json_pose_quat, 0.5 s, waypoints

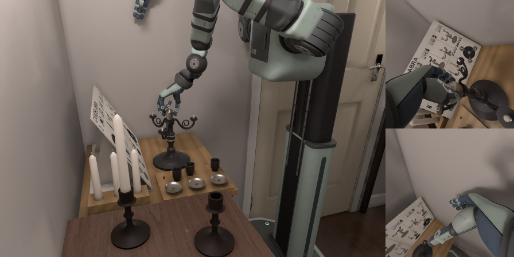R 517 -206 539, 32 33 -89, 20 -94 -28, 81, tips 13 -10 103, 18 89 104, 3 90 105, -11 90 102. L 432 -43 199, 0 0 -100, -96 29 0, 26, tips 12 -21 105, 20 -59 106, 5 -60 106, -9 -34 55. Base. Camera 515 884 515, -16 -91 -38, -98 18 -1
{"right": {"position": [0.517, -0.206, 0.539], "rotation": [0.160, -0.969, -0.073, -0.175], "gripper": 0.081, "thumb": [0.013, -0.010, 0.103], "index": [0.018, 0.089, 0.104], "middle": [0.003, 0.090, 0.105], "ring": [-0.011, 0.090, 0.102]}, "left": {"position": [0.432, -0.043, 0.199], "rotation": [0.001, 0.597, -0.802, 0.001], "gripper": 0.026, "thumb": [0.012, -0.021, 0.105], "index": [0.020, -0.059, 0.106], "middle": [0.005, -0.060, 0.106], "ring": [-0.009, -0.034, 0.055]}, "base": [0.000, 0.000, 0.000]}

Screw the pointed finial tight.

{"right": {"rotation": [0.159, -0.969, -0.074, -0.175]}, "left": {"position": [0.433, -0.043, 0.199], "rotation": [0.002, 0.456, -0.890, -0.003], "gripper": 0.008, "thumb": [0.015, -0.038, 0.100], "index": [0.019, -0.052, 0.104], "middle": [0.005, -0.053, 0.103], "ring": [-0.009, -0.034, 0.052]}}
